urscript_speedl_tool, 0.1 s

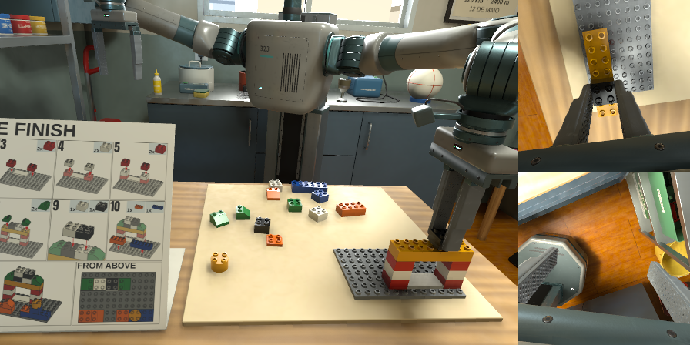R -402 128 992, 0 100 0, -90 0 44, 128. L 318 287 445, 0 100 1, -6 -1 100, 30. Base. Camera 399, 2 39 92, 100 -5 0

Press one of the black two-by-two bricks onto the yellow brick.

speedl(in_tool([0.000, 0.000, 0.000, 0.00, 0.00, 0.00]), a=5) # right
rq_move(0) # right
speedl(in_tool([0.001, 0.001, 0.034, 0.00, 0.00, 0.00]), a=5) # left
rq_move(219) # left
set_base([0.000, 0.000, 0.00])
